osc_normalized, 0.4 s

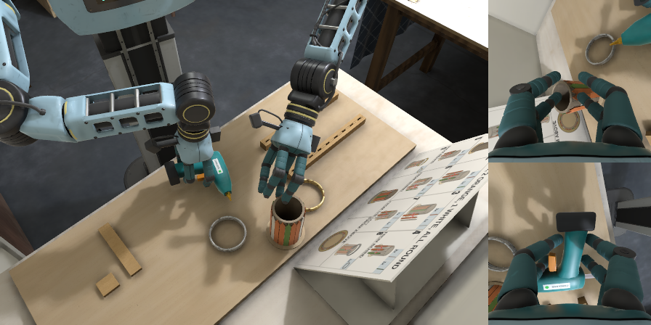R 411 -19 75, -7 -12 -99, -99 10 6, 29, tips 19 -17 131, 19 29 131, -19 26 131, -19 -38 131. L 567 92 136, 52 -63 -58, -69 10 -72, 24, tips 18 20 131, 19 -20 131, -19 -20 131, -19 20 131. Base. Camera 893 -107 777, -52 23 -82, 43 90 -3

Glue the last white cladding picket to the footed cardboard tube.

[0.000, 0.000, 0.000, 0.000, 0.000, 0.000, 0.74, 0.000, 0.000, 0.000, 0.000, 0.000, 0.000, 0.000, 0.000, 0.000, 0.000, 0.000, 0.000, -0.027, 0.007, 0.045, 0.005, 0.033, 0.020, 0.69, 0.000, -0.027, -0.007, 0.000, 0.028, -0.006, 0.000, 0.030, -0.007, 0.000, -0.029, -0.007, 0.000, 0.000, 0.000]
